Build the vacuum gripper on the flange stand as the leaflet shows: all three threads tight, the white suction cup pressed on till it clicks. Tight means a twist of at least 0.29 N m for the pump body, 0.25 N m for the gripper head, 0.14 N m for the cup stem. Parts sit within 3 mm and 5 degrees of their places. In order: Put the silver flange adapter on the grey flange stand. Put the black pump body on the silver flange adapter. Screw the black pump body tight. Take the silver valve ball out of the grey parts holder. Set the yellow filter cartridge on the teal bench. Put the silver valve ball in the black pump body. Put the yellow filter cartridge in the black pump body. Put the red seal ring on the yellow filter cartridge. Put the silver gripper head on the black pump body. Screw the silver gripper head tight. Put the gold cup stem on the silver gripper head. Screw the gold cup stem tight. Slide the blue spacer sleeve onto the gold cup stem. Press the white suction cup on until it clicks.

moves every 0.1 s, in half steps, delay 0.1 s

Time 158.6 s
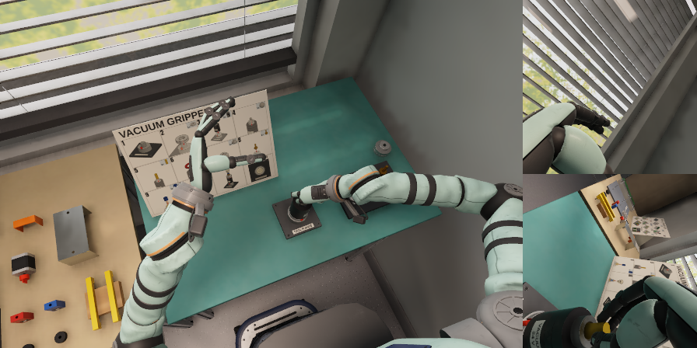C564 R538699327495594533400498491010t512527604i518549605m504550605e635653304 L498603316587488549550531419081t513510603i518411604m503411605e448676240

hold
hold
hold
R500482498
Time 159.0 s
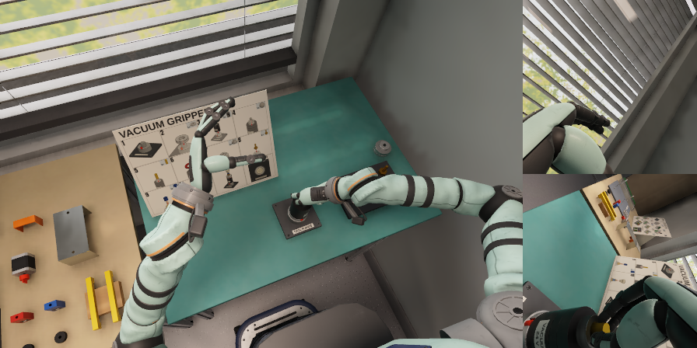C564 R538700327495594534400498491010t513527604i518549605m503550605e635653304 L498603316587488548550531419081t513510603i518411604m503411605e448676240

R500468498
R500462498
R500462498
R506462496t501508498i500495499m500497499
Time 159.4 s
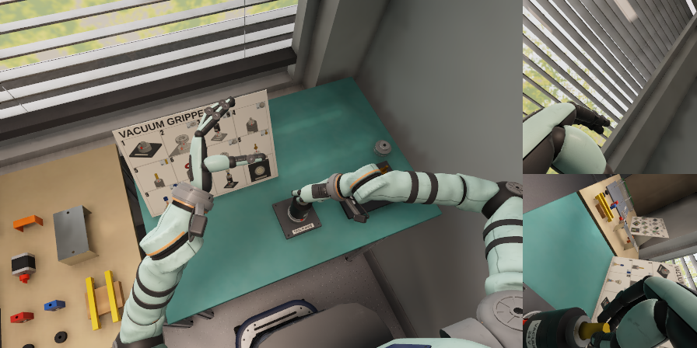C564 R538695327495594534400498491010t513527604i518549605m503550605e636650305 L498603316587488549550531419081t513510603i518411604m503411605e448676240

R516466497500504500500t501507498
R546482498502512500500
R576504496502520498500t501506498i499496498
R582534496500522498500t501505499i499497499m500498499
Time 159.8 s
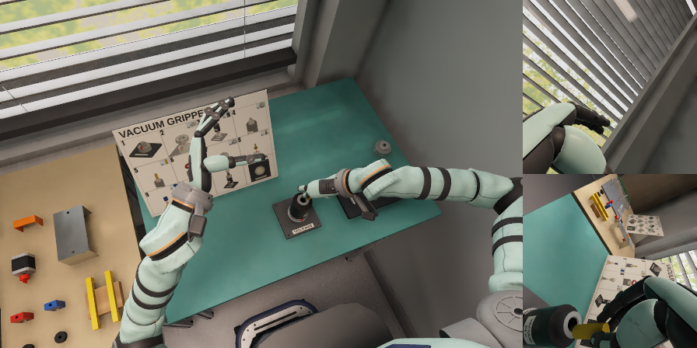C564 R543689327496594535400498495010t513527604i518549606m503550605e641645304 L498603316587488548550531419081t513510603i518411604m503411605e448676240

R576556496502524498500t500504499
R562574497504524496500t500506498e536540452
R548584498504524496500e522556453
R534592496504524498500
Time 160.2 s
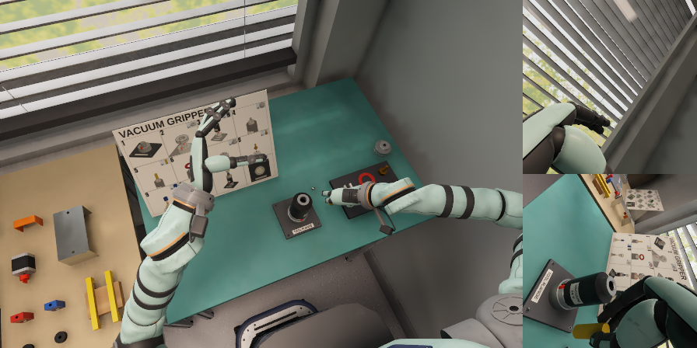C564 R560701326504593536401499513010t513527604i517550605m503550605e652649293 L499603316587488548550532419081t513510603i518411604m503411605e448676240

R522592495504524498500i500495498
R512574495504518498500t500508498i500494498m501497499
R504552498504512498500t500509497m501496498
R500526498t500510497i500493498
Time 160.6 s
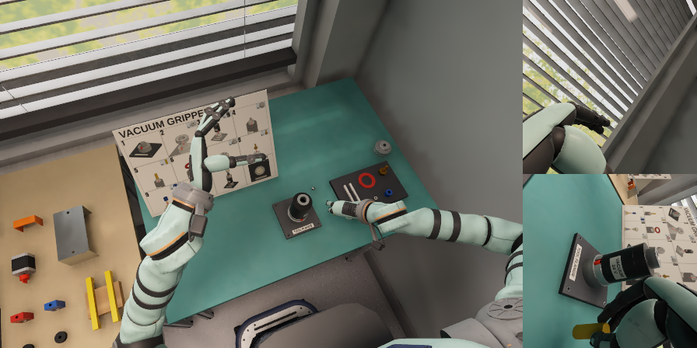C564 R566721326511592536404500529010t513527604i517549605m503550605e652663284 L498603316587488549550531419081t513510603i518411604m503411605e448676240

R500504496502502500500
hold
R498496498
hold
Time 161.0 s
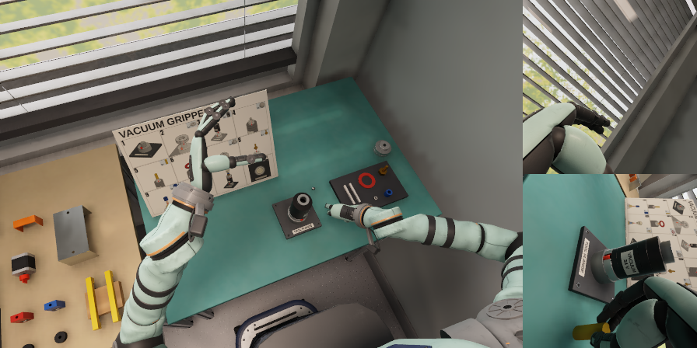C564 R567724326513592537405500532009t513527604i518549605m504550605e652666282 L498603316587488548550531419081t513510603i518411604m503411605e448676240

hold
R502504502494500506500
R506510506489500513500
R506510504490500510500
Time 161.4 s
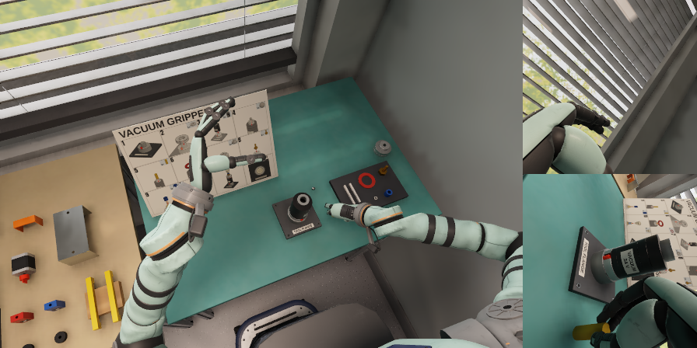C564 R567725326510593534405498532009t513527604i518549605m504550605e652665282 L498603316587488549550531419081t513510603i518411604m503411605e448676240

R504508500494500506500
R500504498
hold
hold
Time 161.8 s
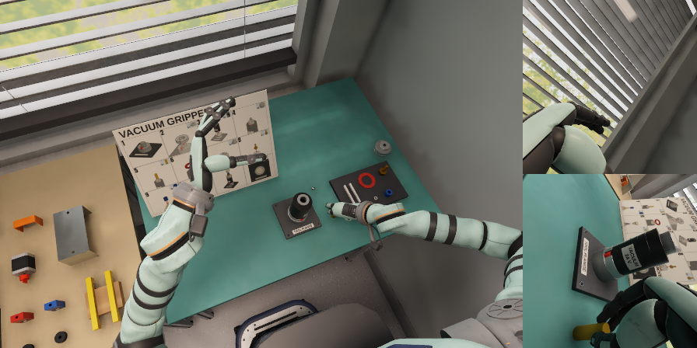C564 R567727327506595530406495533009t513527604i518549605m504550605e653664282 L498603316587488549550531419081t513510603i518411604m503411605e448676240

Rt501507499i499496499m500497499
Rt500502500i500499500m500499500
Rt500499500i500501500m500501500
Rm500501500
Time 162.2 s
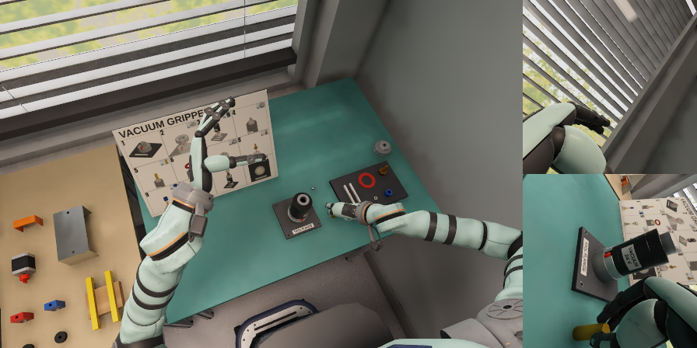C564 R567727327506595530406495532011t513527605i518549606m504550605e653664282 L498603316587488549550531419081t513510603i518411604m503411605e448676240

R500498498t500498500i500502500m500502500
Rt500498500i500502500m500503500
Rt500494500i500507500m500506500
Ri500508500m500506500
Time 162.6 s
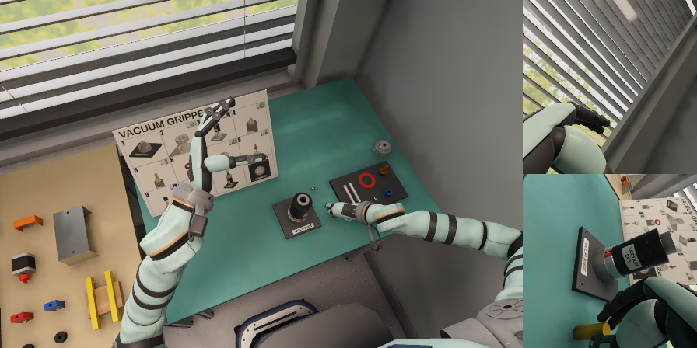C564 R567727327506595530406495532016t512524604i518552606m504553605e653664282 L498603316587488549550531419081t513510603i518411604m503411605e448676240

Rm500505500
hold
hold
hold
R500494498
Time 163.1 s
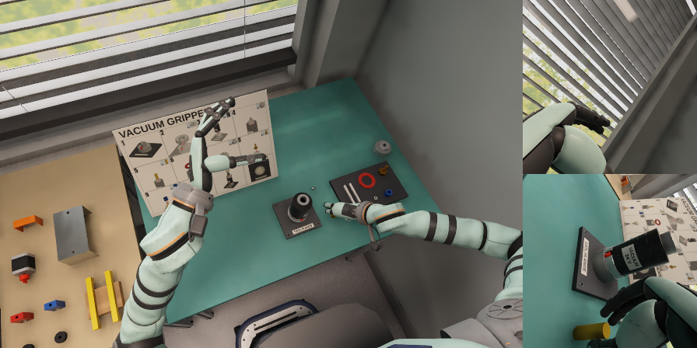C564 R567727327506595530406495532027t512520604i518559606m504559605e653664282 L498603316587488549550531419081t513510603i518411604m503411605e448676240

R500476498
R496456502498502500500
R483446523492504502500
R468446548484504503500
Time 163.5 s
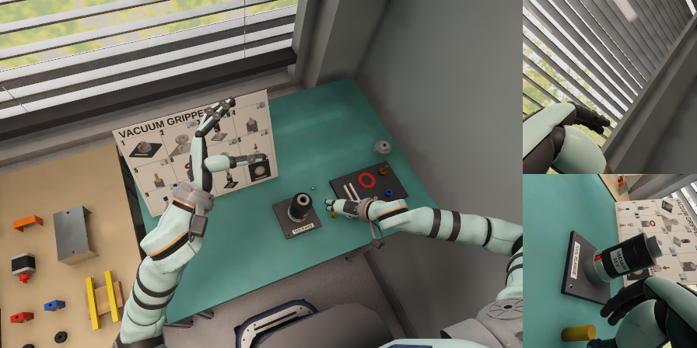C564 R567721328506596529406495534027t512520604i518559606m504559605e653662284 L498603316587488548550531419081t513510603i518411604m503411605e448676240

R459464566478506505500
R453490572476506505500
R457524564476506505500
R466546552478506505500
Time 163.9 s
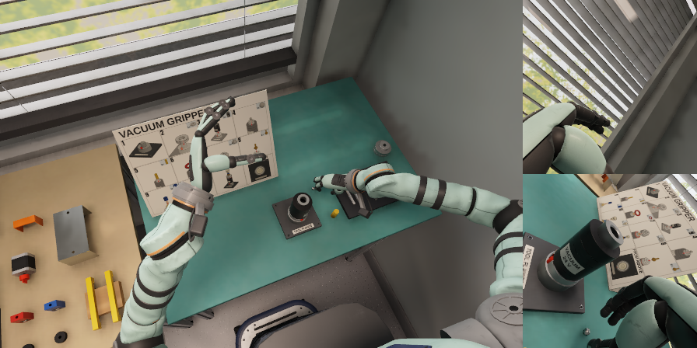C564 R557717342503599512408498538027t512520604i518559606m504559605e644656297 L498603317587488549550531419081t513510603i518411604m503411605e448676240

R478548533482506505500
R489538517488504503500
R496520504
R500504498
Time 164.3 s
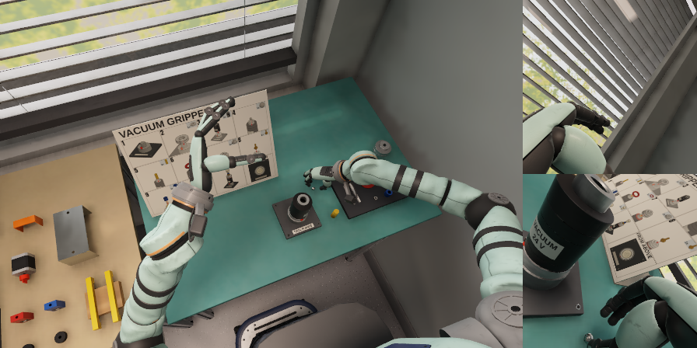C564 R553727349501600500409501541027t512520604i518559606m504559605e633660302 L498603316587488549550531419081t513510603i518411604m503411605e448676240

hold
R500498498
R500500498t500503500i500496500m500497500
R502516502500502502500i500497500m500499500
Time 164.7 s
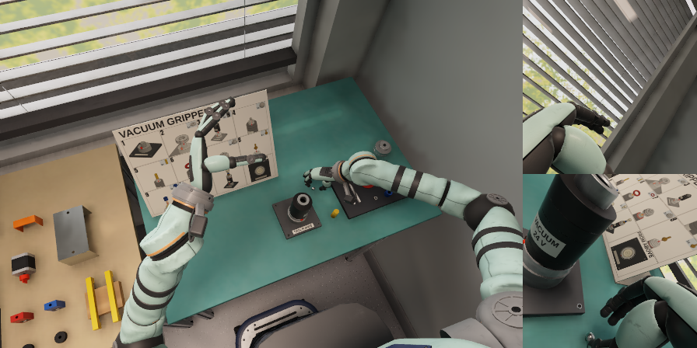C564 R553728349501600500409501541027t512520604i518559606m504559605e632661302 L498603316587488549550531419081t513510603i518411604m503411605e448676240

R504530504t501507499i500494499m500498500
R502532502t500501500i500498500
R500528498t500503499i500496499m500498499
R500514498t500500501i500501500m500498500
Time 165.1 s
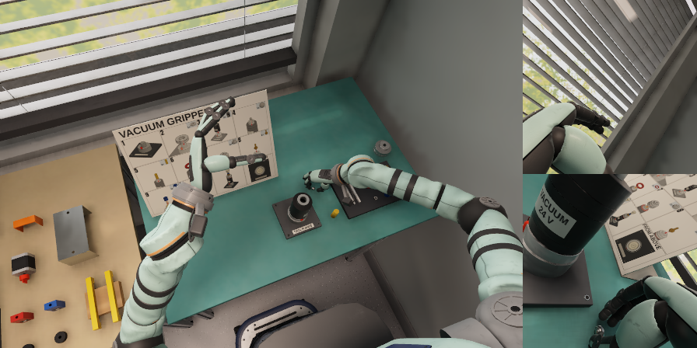C564 R554734350500600500409500542019t513524604i518554605m504557605e630664301 L498603316587488549550531419081t513510603i518411604m503411605e448676240

Rt500502500i500499500m500499500
Rt500505499i500497499m500498500
Rt501509497i499494498m500497499
Rt501506499
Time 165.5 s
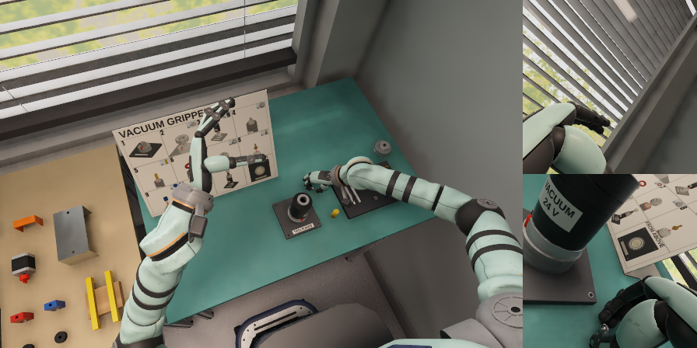C564 R554735350500600500409500542014t513527604i518551605m504555605e630665301 L498603316587488548550531419081t513510603i518411604m503411605e448676240

Ri500497500
hold
Rt500501500i500498500m500499500
Rt500502499m500498500
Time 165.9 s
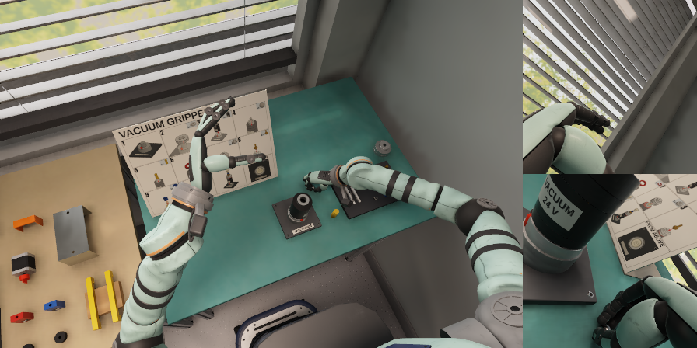C564 R554735350500600500409500542006t514532603i518547604m504553604e630665301 L498603316587488549550531419081t513510603i518411604m503411605e448676240

hold
R500494498t500499500
R500474496t499497501i500501501
R498450492m500500501
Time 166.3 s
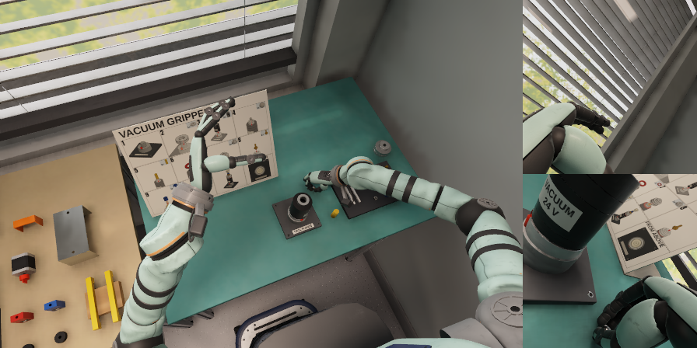C564 R554735350500600500409500542005t514531603i517546604m504552604e630665301 L498603316587488549550531419081t513510603i518411604m503411605e448676240

R493428488
R489414482t500501500i500499500m500499500
R485410475500500500500t500503499i500498499m500498499
R481412469t500499501i500500501m500498500
